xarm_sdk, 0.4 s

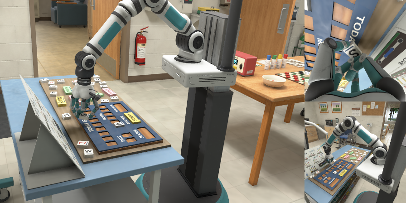R 634 164 79, 4 -4 -100, 91 -42 6, 36, tips 0 -37 147, -20 7 93, 12 17 148, -12 17 148, 13 4 122. Base. Camera 806 1489 684, -33 -87 -37, -94 33 7
arm.set_servo_cartesian([634.1, 163.5, 78.7, 176.7, 1.1, 65.0])
arm.set_gripper_position(191)
arm.move_thumb(0.0, -36.7, 146.9)
arm.move_index(-19.6, 6.9, 93.0)
arm.move_middle(11.6, 16.7, 148.3)
arm.move_ring(-11.6, 16.6, 148.1)
arm.move_little(12.9, 4.3, 122.3)
base.move(0.0, 0.0, 0.0)

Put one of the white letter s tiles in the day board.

arm.set_servo_cartesian([595.3, 140.4, 77.7, 175.9, 4.0, 92.2])
arm.set_gripper_position(113)
arm.move_thumb(0.0, -26.7, 143.7)
arm.move_index(-19.5, 6.7, 93.4)
arm.move_middle(9.0, 9.7, 145.3)
arm.move_ring(-9.0, 8.6, 144.4)
arm.move_little(13.8, 5.0, 120.8)
base.move(-0.1, -0.1, 0.0)
